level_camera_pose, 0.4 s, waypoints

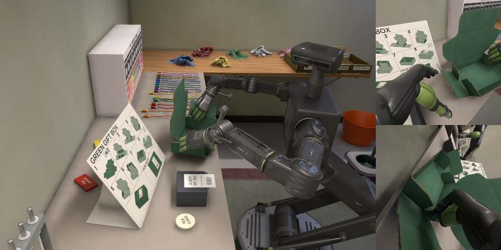R 59 740 1394, -47 87 11, -21 1 -98, 0, tips 16 40 124, 21 53 126, 4 53 126, -11 40 117, -28 49 110. L 53 666 1030, 12 85 52, 96 4 -29, 96, tips 15 12 123, 21 -105 124, 4 -106 125, -13 -107 122, -28 -104 102. Base. Camera 804, 1 49 87, 100 -2 0
R515685598453587511479501402000t500500500i500500500m500500500r500500500l500500500 L513667508512585552596504471096t500500500i500500500m500500500r500500500l500500500 B500500500

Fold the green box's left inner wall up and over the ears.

R515687599455589511479501402000t501517493i499489496m500490495r497515508 L514673510m500501500
